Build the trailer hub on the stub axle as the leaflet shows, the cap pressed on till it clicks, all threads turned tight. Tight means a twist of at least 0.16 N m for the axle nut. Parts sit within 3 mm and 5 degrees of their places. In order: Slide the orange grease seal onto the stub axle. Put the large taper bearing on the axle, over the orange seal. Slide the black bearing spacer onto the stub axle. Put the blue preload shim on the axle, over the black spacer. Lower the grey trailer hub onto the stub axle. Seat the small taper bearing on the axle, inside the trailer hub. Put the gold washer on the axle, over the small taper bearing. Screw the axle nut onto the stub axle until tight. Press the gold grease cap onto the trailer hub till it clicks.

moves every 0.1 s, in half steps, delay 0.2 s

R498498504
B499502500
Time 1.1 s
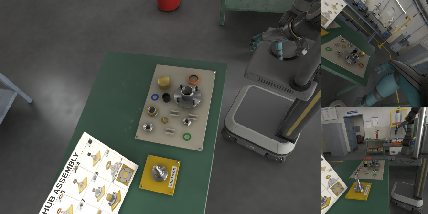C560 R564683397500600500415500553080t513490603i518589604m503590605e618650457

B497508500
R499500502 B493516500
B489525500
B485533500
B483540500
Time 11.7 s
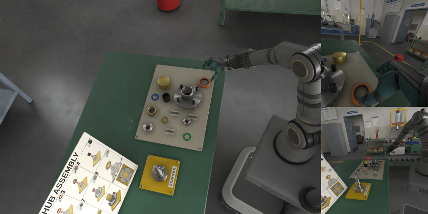C560 R521750426448583479462499592045t513500604i513579606m505537562e583657365

hold
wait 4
R497498501
hold
hold
R499500502
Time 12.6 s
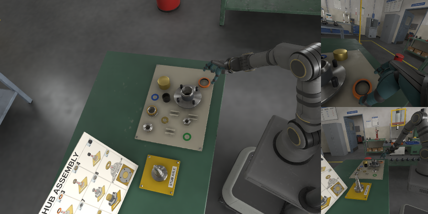C560 R521752426449583479462500592045t513500604i513579606m505537562e583657365

hold
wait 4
R491516496
R482530492
R476540490
R477540492
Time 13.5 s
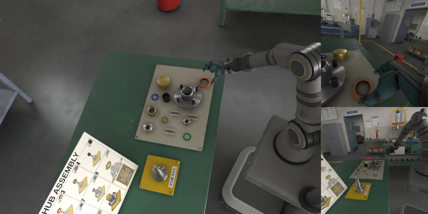C560 R519754425448583479462500592045t513500604i513579606m505537562e582658367

R483534495500502500500
R488528497
R494518498
hold
hold
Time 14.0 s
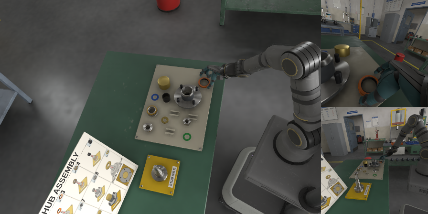C560 R516760424448583479463500593045t513500604i513579606m505537562e578661370

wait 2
Rt500505500i500496500
hold
Rt500505500i500496500
Rt500504500i500496500
Rt500504500i500496500
Rt500504500i500496500
Rt500499500i499500500
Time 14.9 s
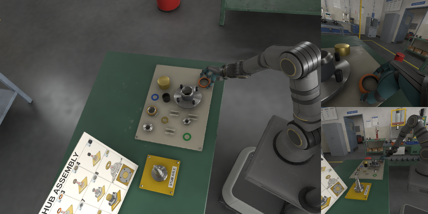C560 R516761424448583479463500593036t513506604i513572605m505537562e578661370

R497502501t500503500i500496500m500500499
Rt500506500i501493500m501500497
R498504499t500507500
R498506499t499508500i500493500m500500497
R496506498m500500497
hold
R498504499m500500497
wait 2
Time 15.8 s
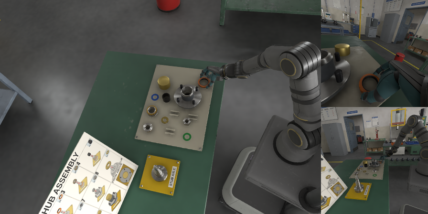C560 R516761424448583479463500593034t513507605i513571606m505537556e578661370

Rm500500498
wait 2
R499492502
R499482502500498500500
R499460502500496500500
R498436499500492500500
R494408493500486500500
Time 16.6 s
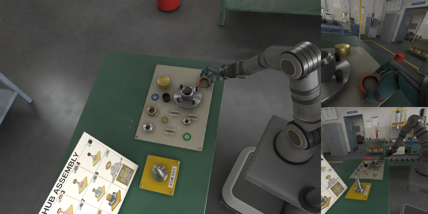C560 R516759424448583479462500593034t512507605i512571606m505537554e579660369

R490390483500480500500
R476398455500474500500
R459418422500470500500
R445446394498468499500
R438466380500468500500
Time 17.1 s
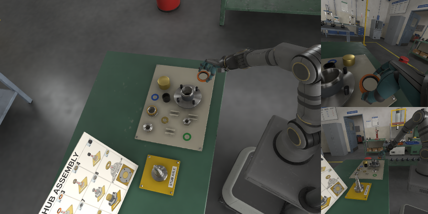C560 R513741420451583474452499588034t512507605i512571606m505537554e584654358

R434478374500468500500
R435482372500468500500
R435482372498468499500
R435482372498468499500
R435482372500468500500
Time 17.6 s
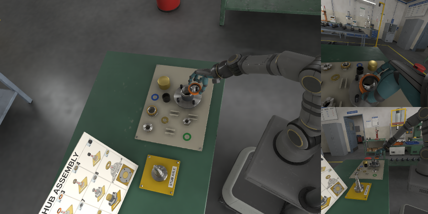C560 R501735396458583464434499575034t512507605i512571606m505537554e584652349

R433482371500468500500
R433482371500468500500
R433482371500468500500
R432482373499468502500
R432482373499470502500
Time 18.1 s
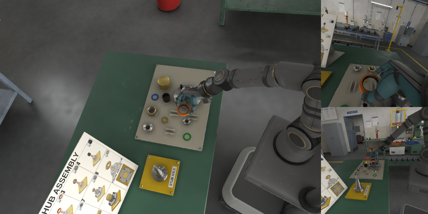C560 R488731370467583456419500559034t512507605i512571606m505537554e583651345

R433482371497468501500
R433482371498470499500t502507500
R435482372500470500500
R435486372500470500500
R438494380499474502500
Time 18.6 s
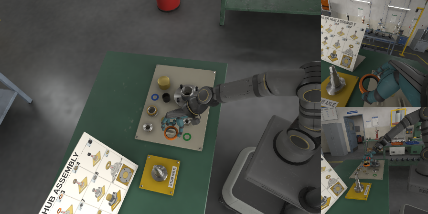C560 R475728344478583449409500540034t513507605i512571606m505537554e576653346

R443502389499478502500
R452510408499484502500
R463512428500488500500t499507500
R477508458
hold
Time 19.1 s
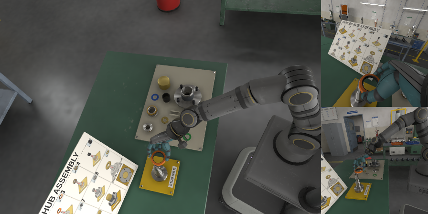C560 R464728322486583447403500525034t514507605i512571606m505537554e566657346

R496500494
hold
hold
hold
hold
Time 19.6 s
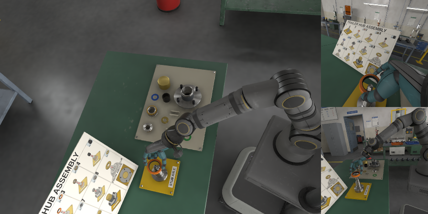C560 R461729318487583446403500523034t513507605i512571606m505537554e564658345

R501498503
R503498503
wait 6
R499506506497500501500
R499516508496500500500
R501534509
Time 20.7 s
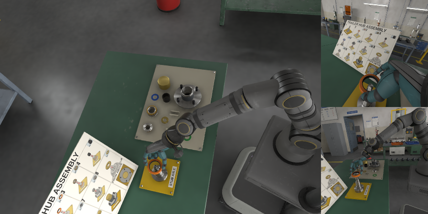C560 R462729318487583446403500523034t512507605i512571606m505537554e564658345

R500548504496500498500
R501560503
R501566503
R501568503
R501568503
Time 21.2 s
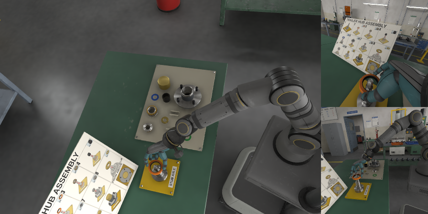C560 R461737318487582445403501523034t512507605i512571606m505537554e560661351

R501560503
R501550503
R502540501
R500530500
R500520500
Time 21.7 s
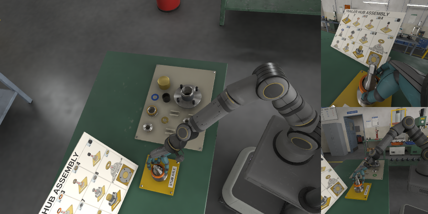C560 R462750319488582444403501523034t512507605i512571606m505537554e555668360

hold
hold
hold
Rt500505500i500495500
Rt500502500i500498500
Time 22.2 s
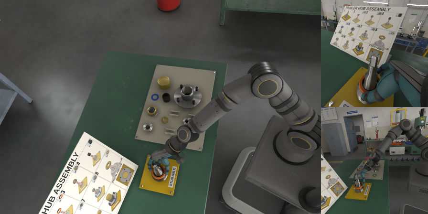C560 R462753318487582444403501523036t513506605i512572606m505537554e554670361

Rt500499500i500501500
Rt500499500i500501500
Rt500498500i500502500
Rt500499500i500501500
R501496503
R501488503i500501500m500500503
R501478503t500499500m500500505
R500478500m500499506
Rm500500505
hold
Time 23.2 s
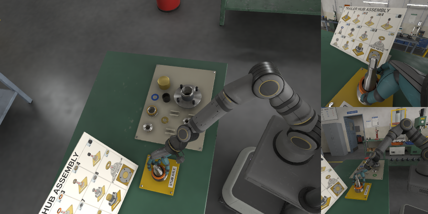C560 R462751319487582444403501523038t513504605i512574606m505536559e555668360

hold
R501498503m500500501
hold
Rt500504500i500495500
Rt500510500i500491500
Rt501511500i501489500m500500499
Rt500499500i500499500m500500501
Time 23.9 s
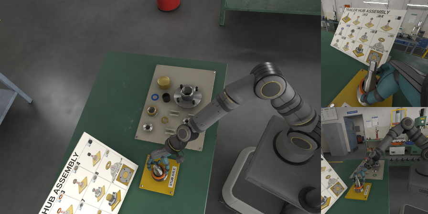C560 R462750318487582444403501523032t513508605i512569606m505536562e555667359

Rt500501500i500499500m500500501
Rt500509499i501488498m499500500
Rt502530493i504470491m500500498
Rt500501500i500502500m500501500
Rt499494500i498509501m500500501
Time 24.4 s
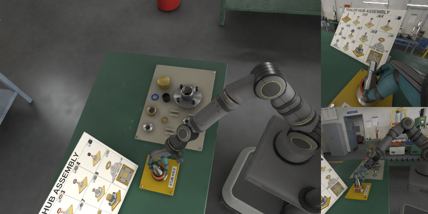C560 R461750319487582444403501523014t513519604i514557604m505536562e555667359

Rt499493500i497510501
Rt500496500i499505500
Rt500499500i500501500
R499504502i500499500
R499512502t500501500
R501520503i500499500
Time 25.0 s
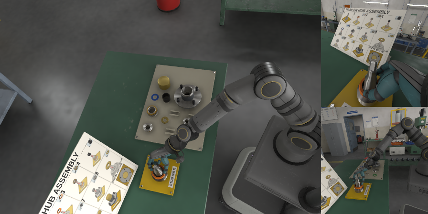C560 R462750318487582444403501523025t512513604i512566605m505536563e555668359

R502524501
R502528501i500499500
R501532498
R500530500
R501528498
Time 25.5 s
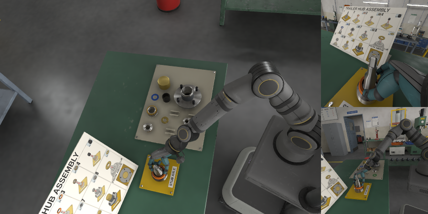C560 R462753319487582444403500523025t515513604i513565605m505536563e553670362

Rt497503500i499497500
Rt497512498i499489498m500500498
Rt498521496i500480496m500500497
Rt499527493i501475493
R501520498t499526494i501476494m500500498
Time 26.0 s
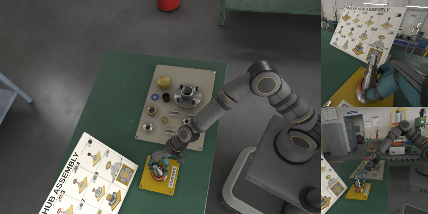C560 R461753319486582444403499523025t516513604i515565605m505537560e553672364

R502502501t498518497i500484497m500500499
R502482510500502496500t497501500i499500500m500500502
R505462535502506496500t496489500i498511500m500500503
R506448568501512498500t497487500i498514500
R503454601503518499500i499512500
R499472626503522499500i500504500
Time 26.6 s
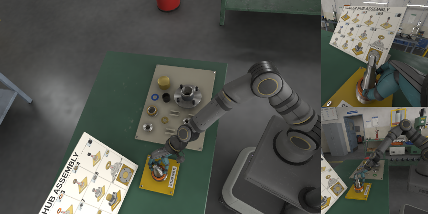C560 R462751321486582445403500525032t513508605i513570605m505536562e556667361

R493486638503524499500t500499500
R493494645503524499500
R493496645503524499500
R493498645503524499500
R493498645503524497500
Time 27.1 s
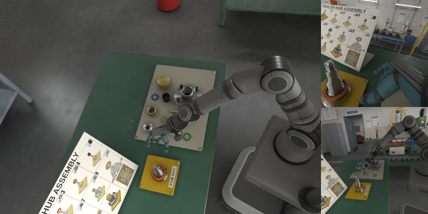C560 R461746346479583449408501539043t513501605i513578605m505537562e561665363

R492498647503524497500
R493498645505524498500
R491498644504524500500
R491500638504524500500
R490508626503524499500
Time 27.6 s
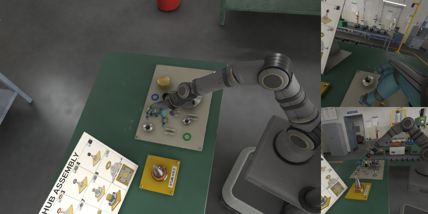C560 R459745375472585454415501553043t513501605i513578605m505537562e560667367

R488522589503520499500
R486536548503514499500
R489532515
R494520504502504501500
hold
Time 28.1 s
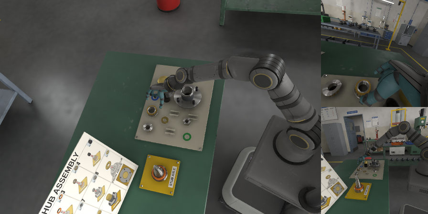C560 R457749394467586460423501564043t513501605i513578605m505537562e556673370

hold
R500500500
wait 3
R501500498
hold
hold
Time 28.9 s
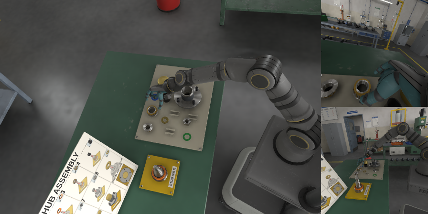C560 R456751394467586461424500565043t513501605i513578605m505537562e556673370

hold
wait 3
R492514492
R487530486
R482540481
R485538485
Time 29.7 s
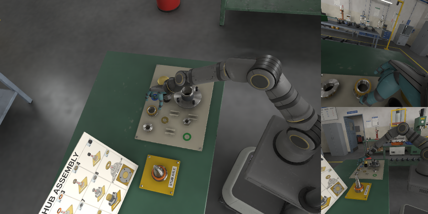C560 R456753393467586461424500565043t513501605i513578605m505537562e555674370

R490534487
R494528493
R497518497
R498508499
hold
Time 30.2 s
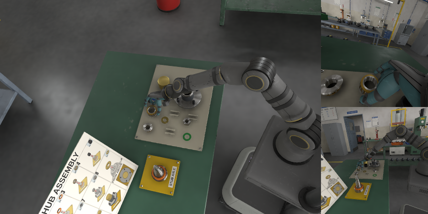C560 R453759391467586461424500565043t513501605i513578605m505537562e553678372

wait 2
Rt500504500i500495500
Rt500510500i500489500
Rt500510500i500489500
Rt500508500i500496500
Rt500497500
